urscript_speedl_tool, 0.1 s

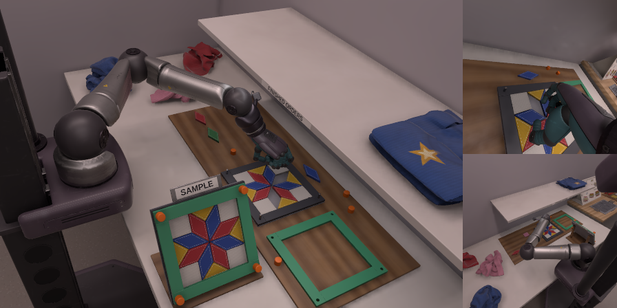R 170 794 914, 1 100 3, 95 1 -30, 22, tips 17 21 106, 17 73 107, 6 44 74, -10 40 66, -21 39 60. Base. Camera 851, 4 64 77, 100 -7 0

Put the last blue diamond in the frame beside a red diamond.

speedl(in_tool([0.003, 0.011, -0.002, 0.00, -0.01, -0.04]), a=5)
rq_move(196)
set_thumb([0.000, 0.000, 0.000])
set_index([0.000, 0.000, 0.000])
set_middle([0.000, 0.000, 0.000])
set_ring([0.000, 0.000, 0.000])
set_little([0.000, 0.000, 0.000])
set_base([0.000, 0.000, 0.00])
